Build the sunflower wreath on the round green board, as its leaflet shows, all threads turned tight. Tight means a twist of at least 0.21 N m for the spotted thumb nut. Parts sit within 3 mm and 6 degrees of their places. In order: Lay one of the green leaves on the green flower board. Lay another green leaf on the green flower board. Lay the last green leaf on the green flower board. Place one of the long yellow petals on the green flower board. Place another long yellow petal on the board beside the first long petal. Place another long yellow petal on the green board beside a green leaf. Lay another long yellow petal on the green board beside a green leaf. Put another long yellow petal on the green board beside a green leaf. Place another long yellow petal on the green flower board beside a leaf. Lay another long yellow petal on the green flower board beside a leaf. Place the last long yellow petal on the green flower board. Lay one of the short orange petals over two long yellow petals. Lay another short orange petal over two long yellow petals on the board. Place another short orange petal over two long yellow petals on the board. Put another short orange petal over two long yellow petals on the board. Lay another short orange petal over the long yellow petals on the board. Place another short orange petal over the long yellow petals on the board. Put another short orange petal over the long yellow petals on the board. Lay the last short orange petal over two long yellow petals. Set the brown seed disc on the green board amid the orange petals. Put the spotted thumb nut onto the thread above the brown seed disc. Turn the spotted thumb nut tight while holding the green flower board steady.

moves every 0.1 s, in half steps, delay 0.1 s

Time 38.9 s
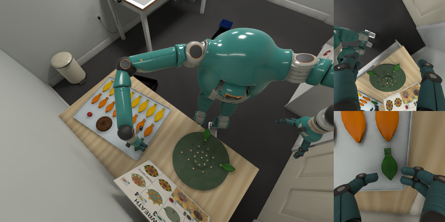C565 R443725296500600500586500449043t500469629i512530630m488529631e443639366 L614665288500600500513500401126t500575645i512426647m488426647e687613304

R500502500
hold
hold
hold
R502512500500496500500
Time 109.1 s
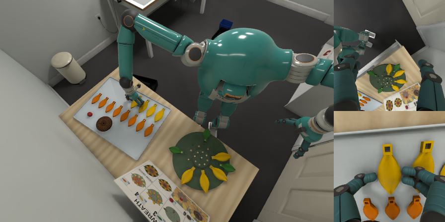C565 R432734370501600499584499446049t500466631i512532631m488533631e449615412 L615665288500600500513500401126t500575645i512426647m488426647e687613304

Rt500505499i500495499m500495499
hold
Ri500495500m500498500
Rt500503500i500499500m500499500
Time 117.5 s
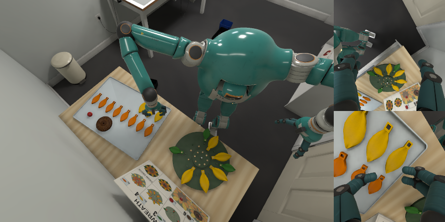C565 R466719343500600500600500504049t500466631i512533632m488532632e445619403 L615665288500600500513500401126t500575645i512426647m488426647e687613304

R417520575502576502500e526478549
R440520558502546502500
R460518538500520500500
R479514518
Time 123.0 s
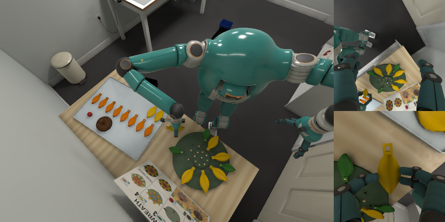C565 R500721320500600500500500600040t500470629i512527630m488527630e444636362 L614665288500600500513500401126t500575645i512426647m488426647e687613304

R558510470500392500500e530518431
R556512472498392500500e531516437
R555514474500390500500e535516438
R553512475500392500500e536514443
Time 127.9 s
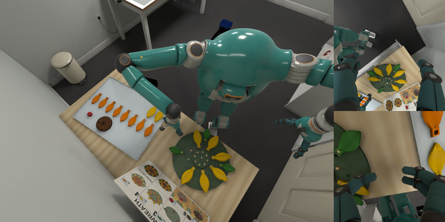C565 R494719319500600500445500584050t500466631i512533632m488533632e444633365 L615665288500600500513500401126t500575645i512426647m488426647e687614304

R441500542500610502500
R445504543500608500500
R449502542500610500500
R453504543500610500500
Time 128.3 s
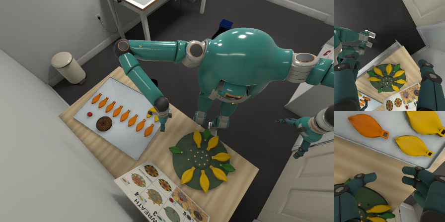C565 R482719328500600499522500597050t500466631i512533632m488533632e442628381 L614665288500600500513500401126t500575645i512426647m488426647e687613304

R457506544502610500500
R460508542502610500500
R464510541500610500500
R464510541500610502500
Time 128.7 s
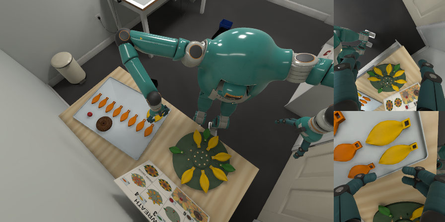C565 R473720337500600500586500550050t500466631i512533632m488533632e443624394 L615665288500600500513500401126t500575645i512426647m488426647e687613304

R466510541500608502500
R468510540500606500500
R473510537500598500500e510490535
R476510532500584500500
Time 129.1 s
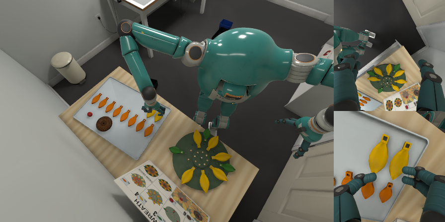C565 R466722346500600500597500474050t500466631i512533632m488533632e445620402 L615665288500600500513500401126t500575645i512426647m488426647e687613304

R480510526500556500500
R480512524500528500500
R489512514500510500500
R497510505
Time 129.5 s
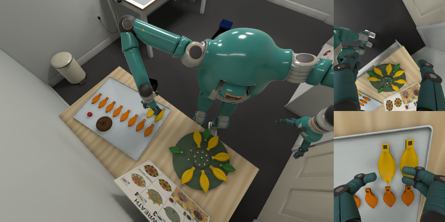C565 R461725351500600500582500442050t500466631i512533632m488533632e447618407 L615665288500600500513500401126t500575645i512426647m488426647e687613304

hold
hold
R500500500
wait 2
R495510503500498500500
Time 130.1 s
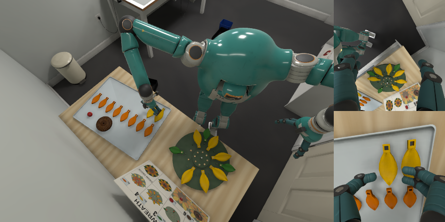C565 R461726352500600500581500442050t500466631i512533632m488533632e447619407 L615665288500600500513500401126t500575645i512426647m488426647e687613304

R490522506
R493526505
R496524501
R495516503
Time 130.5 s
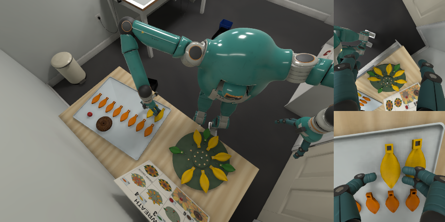C565 R460729352500600500582500442050t500466631i512533632m488533632e446620405 L614665288500600500513500401126t500575645i512426647m488426647e687613304

R493508505
R488502508
R485500511
R488498509
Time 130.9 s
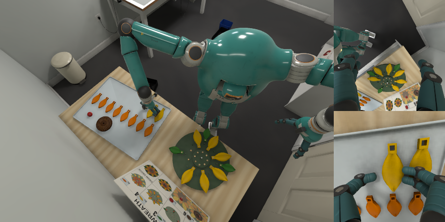C565 R458732353500600500582500442050t500466631i512533632m488533632e446620405 L615665288500600500513500401126t500575645i512426647m488426647e687613304

R493498505
R502500498500504500500
R510500494500510500500
R508498494
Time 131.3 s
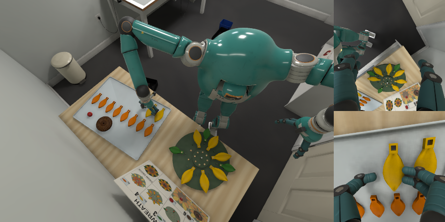C565 R457731354500600500581500441050t500466631i512533632m488533632e446619406 L615665288500600500513500401126t500575645i512426647m488426647e687613304

R503498497
hold
hold
hold
R502502498500496500500
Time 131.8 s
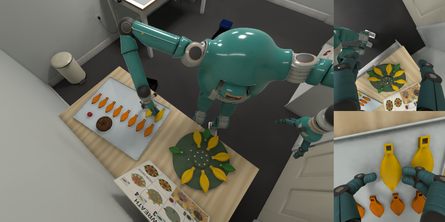C565 R458731354500600500579500439050t500466631i512533632m488533632e446620405 L615665288500600500513500401126t500575645i512426647m488426647e687613304

R505504495500492500500
R505510497
R502516498
R500514500
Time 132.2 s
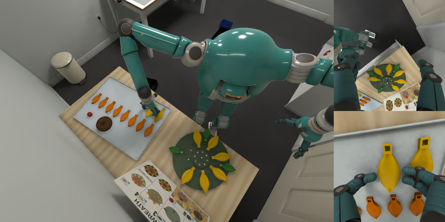C565 R459733353500600500581500442050t500466631i512533632m488533632e445620404 L615665288500600500513500401126t500575645i512426647m488426647e687613304

hold
hold
Rt500504499i500496499m500496499
Rt500505499m500495499
Ri500496499
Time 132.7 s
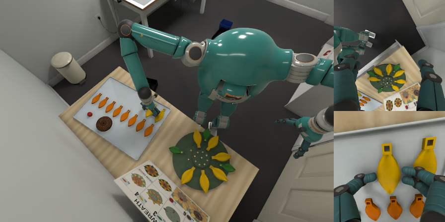C565 R459734353500600500581499442048t500466630i512532631m488532631e445621403 L615665288500600500513500401126t500575645i512426647m488426647e687613304

Rt500498501i500495500
Rt500498501i500499500m500499500
Rt500501500i500498499m500498499
Rt500503499m500498499
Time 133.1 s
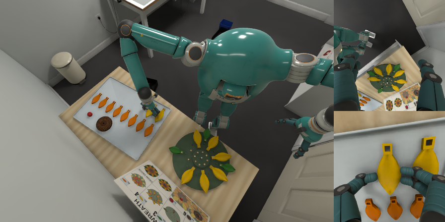C565 R459734353500600500581499442044t500467631i512528631m488529631e445621403 L615665288500600500513500401126t500575645i512426647m488426647e687613304

Rt500503498i500498499m500497499
hold
Rt500504498i500496499m500496499
hold
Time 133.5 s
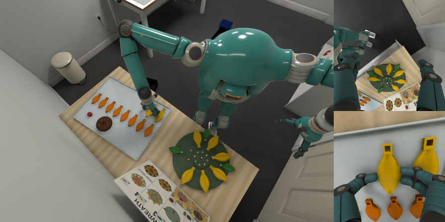C565 R459734353500600500581500442043t500469630i512528630m488529630e445621403 L615665288500600500513500401126t500575645i512426647m488426647e687613304

hold
Rm500497500
R500496500
R500484500
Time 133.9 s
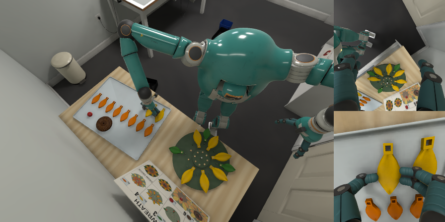C565 R459734353500600500581500442041t500470629i512527630m488527630e445621403 L615665288500600500513500401126t500575645i512426647m488426647e687613304

R503470495500496500500
R512456484500492500500
R518456473500472500500
R525466465500440500500
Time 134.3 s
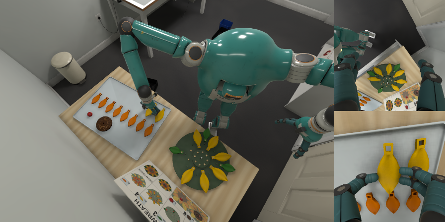C565 R460728352500600500583500444040t500470629i512527630m488526630e446619406 L614665288500600500513500401126t500575645i512426647m488426647e687613304

R528478457500414500500
R531484454502402500500
R535488455502396500500
R535492455500394500500
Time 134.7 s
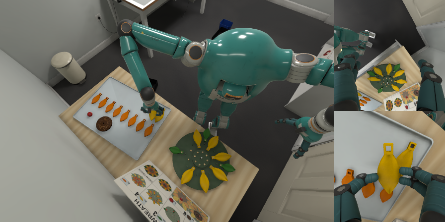C565 R465722345500600500599500487040t500470629i512527630m488527630e445621401 L615665288500600500513500401126t500575645i512426647m488426647e687613304

R535498455500394498500
R535500455500394498500
R537500455500394500500e495518443
R539500456500394500500e494516445
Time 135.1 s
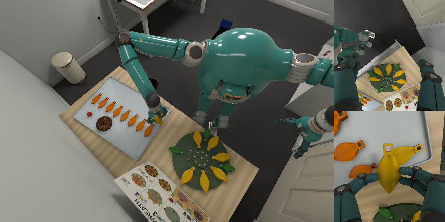C565 R473721334500600500573500568040t500470629i512527630m488527630e442626391 L615665288500600500513500401126t500575645i512426647m488426647e687613304

R539500456498394500500e498516446
R540502462500394500500
R540500460500394500500
R542500460500394500500
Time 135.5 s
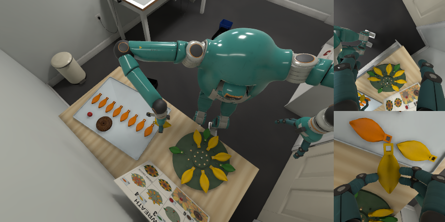C565 R482721325500600500504500600040t500470629i512527630m488526630e442629379 L615665288500600500513500401126t500575645i512426647m488426647e687613304

R541500462500396500500
R543502465500394500500
R545504463500394498500e513514442
R545506465500394498500e518510440
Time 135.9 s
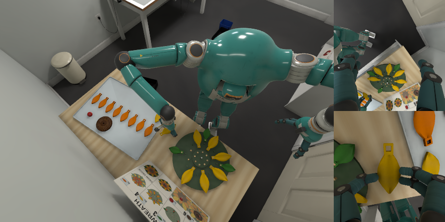C565 R491721317500600500432500574040t500470629i512527630m488527630e443634367 L615665288500600500513500401126t500575645i512426647m488426647e687613304

R545508465500394500500e520512441
R546510468500396500500e521516443
R548512468500394500500e523516444
R548512468498394500500e527514445
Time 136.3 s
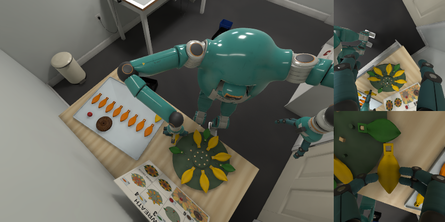C565 R500723309500600500400500505040t500470629i512527630m488527630e447637354 L615665288500600500513500401126t500575645i512426647m488426647e687613304

R546512469500400500500
R541512474500410498500
R534512477500432498500
R529514482500460500500
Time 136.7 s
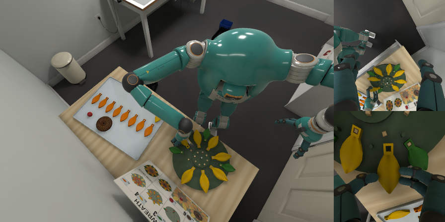C565 R510725303500600500422500437040t500470629i512527630m488527630e453640343 L615665288500600500513500401126t500575645i512426647m488426647e687613304

R519512488498484500500
R510510494
R502506498500500500500
hold
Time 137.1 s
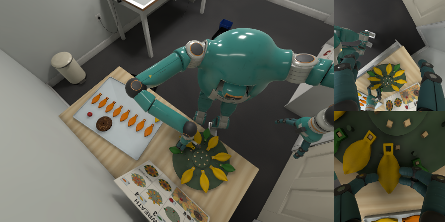C565 R515728300500600500435500424040t500470629i512527630m488527630e456642339 L615665288500600500513500401126t500575645i512426647m488426647e687613304

R500500500500500500500
R498500500
hold
hold
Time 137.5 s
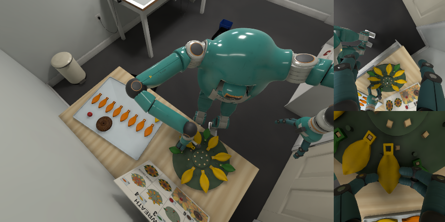C565 R515728300500600500435500424040t500470629i512527630m488527630e456643339 L615665288500600500513500401126t500575645i512426647m488426647e687613304

hold
R492500492503496503500
R484502482506494508500
R484502482506494508500t500503500i500497500m500497499
R489502487505494505500
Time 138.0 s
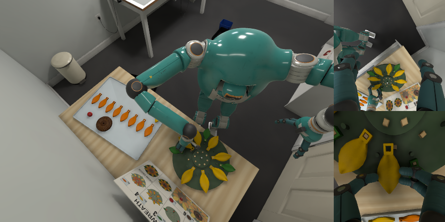C565 R513728298498600502437500422040t500470629i512527630m488527630e457643337 L615665288500600500513500401126t500575645i512426647m488426647e687613304

R491506494503496505500
R494510499
R498510500
R500508498
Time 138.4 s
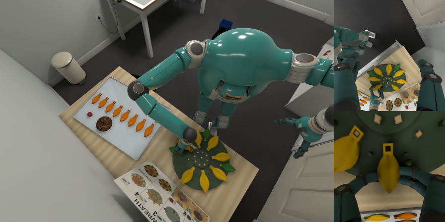C565 R511730297494600504439500420040t500470630i512526630m488526630e458643336 L615665288500600500513500401126t500575645i512426647m488426647e687613304

R502506498
R503506503
R502506502
R500506502
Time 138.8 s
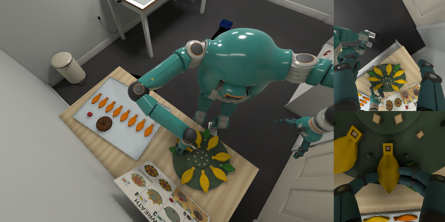C565 R511731296494600504439500421040t500469630i512526630m488526631e458644335 L615665288500600500513500401126t500575645i512426647m488426647e687613304

hold
hold
R498502500t500502499i500499500m500498499
R498500500t500501500m500499500
Rt500499500i500501500m500501500
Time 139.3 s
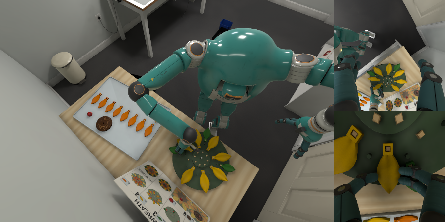C565 R511731296494600504439499421040t500469630i512526630m488526630e458644335 L615665288500600500513500401126t500575645i512426647m488426647e687613304

Rt500498500i500503500m500503500
R500500502t500496500i500504500m500504500
Rm500504500
Rt500498500i500504501
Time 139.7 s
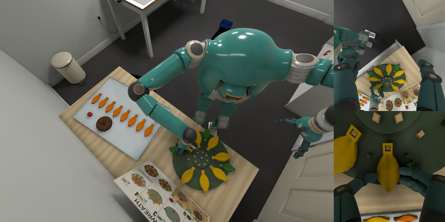C565 R511731297494600504439500421043t500467630i512527630m488528630e458644335 L615665288500600500513500401126t500575645i512426647m488426647e687614304

R500498498498500498500t500498501i500505501m500503500
R500486500495500493500m500502500
R498472502492502490500i500505502e482478525
R490460506494508492500i500503502m500501502
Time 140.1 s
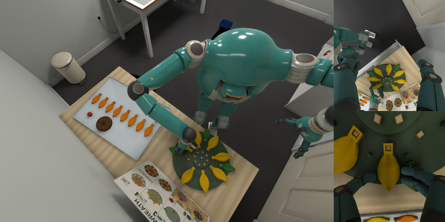C565 R511730297496600503439500420050t500464631i512531630m488532630e457643337 L615665288500600500513500401126t500575645i512426647m488426647e687614304

R482456514497520497500t500501500i500500501
R477466521500550500500m500501501
R469476526500580500500t500502500
R467484529500600500500t500501500
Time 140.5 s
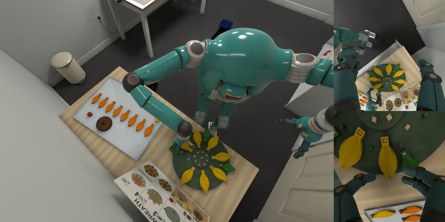C565 R508722299500600500426500433051t500465631i512533632m488533632e453638344 L615665288500600500513500401126t500575645i512426647m488426647e687613304

R464488531500610500500e478482544
R464492533500614500500e477482548
R464494533500612500500e481486547
R465496535500612500500e483490547
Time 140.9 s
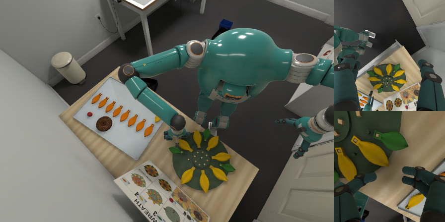C565 R500719306500600500400500505050t500466631i512533632m488533632e448635353 L615665288500600500513500401126t500575645i512426647m488426647e687613304

R465498535500614500500e483490549
R467502538500614500500e485492548
R469502536500614500500e487490546
R469500536500614500500e489490549
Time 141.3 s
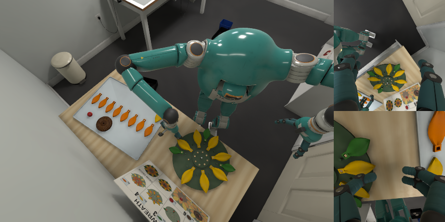C565 R493719313500600500437500577050t500466631i512533632m488533632e444633364 L614665288500600500513500401126t500575645i512426647m488426647e687613304

R471502538502612500500e489486547
R471504538500612500500
R473504539500614500500
R472506541500614500500
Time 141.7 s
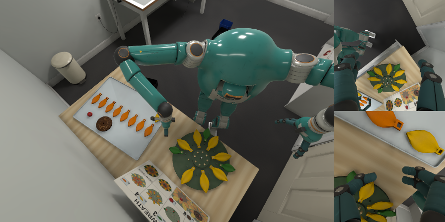C565 R486719321500600500515500599050t500466631i512533632m488533632e442630374 L615665288500600500513500401126t500575645i512426647m488426647e687614304

R474508541500614500500
R474508541500616500500
R476510544500614500500
R476510544500614500500
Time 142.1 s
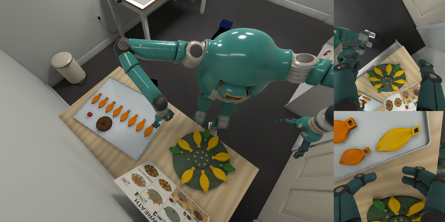C565 R481720330500600500584500555050t500466631i512533632m488533632e441628385 L614665288500600500513500401126t500575645i512426647m488426647e687613304

R478510544500610500500
R480510541500602500500
R482510535502588500500
R485510529502560500500
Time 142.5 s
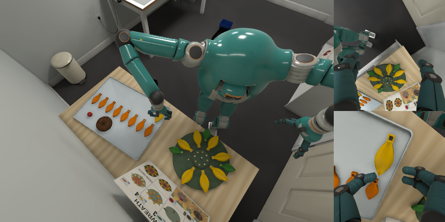C565 R476723339500600499597500477050t500466631i512533632m488533632e443625394 L615665288500600500513500401126t500575645i512426647m488426647e687613304

R488510524500534500500
R493510515500514500500
R497508503
R500506500500500500500
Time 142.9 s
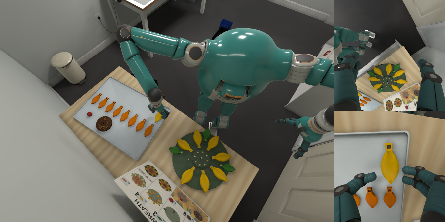C565 R473725344500600500586500449050t500466631i512533632m488533632e443623398 L615665288500600500513500401126t500575645i512426647m488426647e687613304

hold
hold
hold
hold
R502512498
